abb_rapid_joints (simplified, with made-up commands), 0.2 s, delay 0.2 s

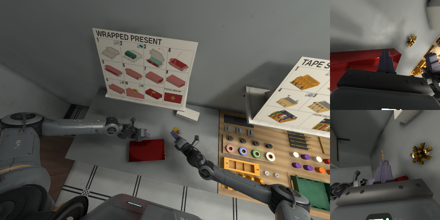R joints 29 42 -98 106 28 -17 -73, 373 -6 129, 60 67 -43, 0 -54 -84, 0. L joints 51 59 -104 113 -23 -18 -42, 321 161 88, 15 -47 -87, 26 -83 50, 0. Torso joints 581. Base. Camera 216 14 889, 37 9 -92, 24 -97 0
T_ROB_R: MoveAbsJ [28.8,42.1,-97.5,106.4,27.7,-17.2,-73.0], v10, fine, tool0;
T_ROB_R: g_MoveTo 0.0;
T_ROB_L: MoveAbsJ [50.7,59.0,-103.7,113.4,-22.6,-18.0,-41.6], v10, fine, tool0;
T_ROB_L: g_MoveTo 0.0;
Set_torso [581.3];
Set_base [0.0,0.0,0.0];

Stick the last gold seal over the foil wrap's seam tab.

T_ROB_R: MoveAbsJ [38.7,39.3,-103.3,110.2,10.8,-19.6,-80.5], v300, fine, tool0;
T_ROB_L: MoveAbsJ [50.8,59.1,-103.6,113.5,-22.7,-18.0,-41.6], v10, fine, tool0;
Set_base [-0.2,0.0,0.0];
